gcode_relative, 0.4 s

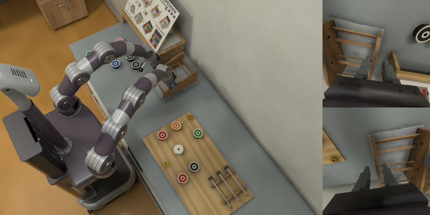R 627 34 126, 32 -1 -95, 0 100 -1, 36. L 625 195 118, 33 0 -94, 1 100 0, 36. Base. Camera 86 -603 1548, 26 35 -90, 83 -55 2

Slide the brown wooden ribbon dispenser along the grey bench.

T1 G91 G1 X1.4 Y1.8 Z0.0 A-0.2 B-0.2 C-0.1 S35.9
